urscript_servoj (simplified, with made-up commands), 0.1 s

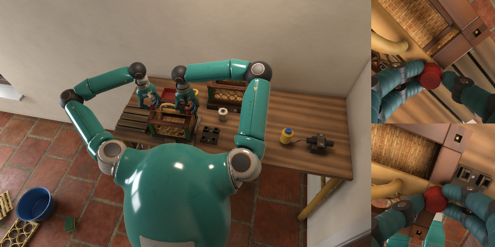R joints 131 42 -86 105 110 -81 162, 413 14 175, 1 -1 -100, 27 -96 1, 18, tips 0 -17 145, 12 18 146, -12 19 146. L joints 105 75 -64 118 -77 94 -164, 435 198 173, 0 -1 -100, -62 79 -1, 18, tips 0 17 145, 12 -18 147, -12 -18 147. Torso joints 414. Base. Camera -303 -187 1106, 56 18 -81, 13 -98 -13
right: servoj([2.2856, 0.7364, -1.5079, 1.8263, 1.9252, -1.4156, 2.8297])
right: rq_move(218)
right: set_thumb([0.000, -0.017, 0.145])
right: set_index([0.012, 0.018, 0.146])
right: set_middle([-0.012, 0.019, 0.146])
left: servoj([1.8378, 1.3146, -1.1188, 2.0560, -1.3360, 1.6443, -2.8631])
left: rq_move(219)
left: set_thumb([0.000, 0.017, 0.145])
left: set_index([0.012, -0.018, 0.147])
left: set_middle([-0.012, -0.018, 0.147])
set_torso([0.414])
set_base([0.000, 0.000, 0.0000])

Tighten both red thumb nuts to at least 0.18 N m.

right: servoj([2.2879, 0.7334, -1.5096, 1.8213, 1.9283, -1.4167, 2.8506])
right: rq_move(248)
right: set_thumb([0.000, -0.010, 0.142])
right: set_index([0.012, 0.013, 0.145])
right: set_middle([-0.012, 0.014, 0.145])
left: servoj([1.8352, 1.3147, -1.1161, 2.0558, -1.3351, 1.6469, -2.8880])
left: rq_move(249)
left: set_thumb([0.000, 0.010, 0.142])
left: set_index([0.012, -0.011, 0.145])
left: set_middle([-0.012, -0.010, 0.144])
set_base([0.000, 0.000, -0.0002])
